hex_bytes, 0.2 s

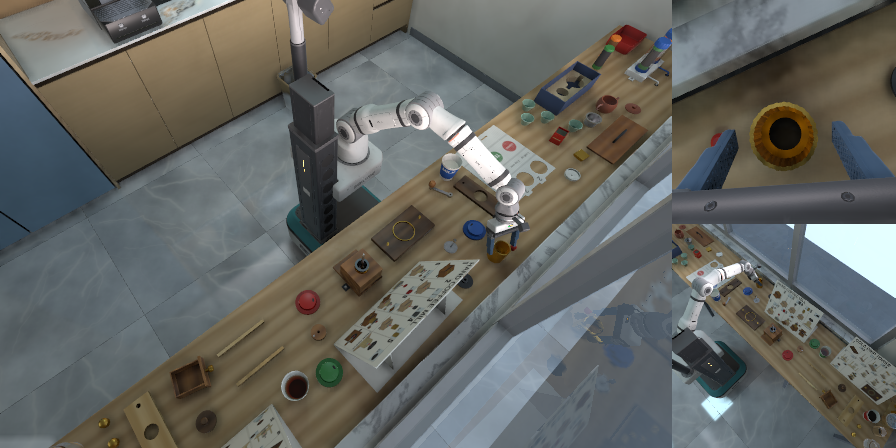R 583 1144 571, 15 90 -40, -94 0 -34, 84. Base. Camera 1212, 1 87 50, 100 -1 0

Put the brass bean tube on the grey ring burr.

7CA8048638008008003CA800800800
